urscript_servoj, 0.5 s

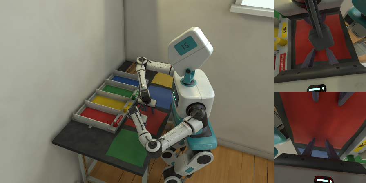R joints 94 25 -104 120 100 -99 32, 283 -158 842, -20 -37 -91, 89 -46 0, 46. L joints 72 30 -81 106 97 -71 -46, 353 -24 842, -24 -47 -85, -89 46 0, 46. Torso joints 303. Base. Camera 454 1217 2058, -4 -80 -60, -100 4 1
servoj([1.6406, 0.4380, -1.8163, 2.0928, 1.7510, -1.7229, 0.5523]) # right
rq_move(164) # right
servoj([1.2602, 0.5247, -1.4109, 1.8558, 1.6981, -1.2462, -0.7964]) # left
rq_move(164) # left
set_torso([0.303])
set_base([0.000, 0.000, 0.0000])

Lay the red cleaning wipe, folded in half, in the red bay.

servoj([1.6337, 0.4389, -1.8186, 2.0927, 1.7422, -1.7186, 0.5522]) # right
servoj([1.2579, 0.5243, -1.4127, 1.8558, 1.6949, -1.2445, -0.7962]) # left
set_base([0.000, 0.000, -0.0003])
